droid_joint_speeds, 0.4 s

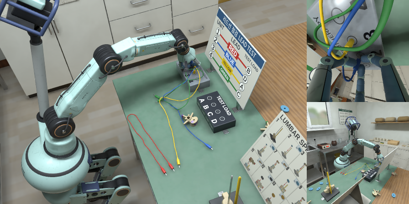R joints -9 31 60 8 54 -121, 692 141 67, 33 20 -92, -58 81 -3, 12, tips 0 -12 130, 15 8 142, -4 11 130. Torso joints 51. Base. Camera 178 -1123 1322, 15 65 -74, 94 -32 -10

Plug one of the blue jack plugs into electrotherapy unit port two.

[-0.01, 0.06, -0.12, -0.07, 0.20, 0.06, 1.00, 0.000, 0.000, 0.000, 0.000, 0.000, 0.000, 0.000, 0.000, 0.000, 0.000, 0.000, 0.000, 0.000]
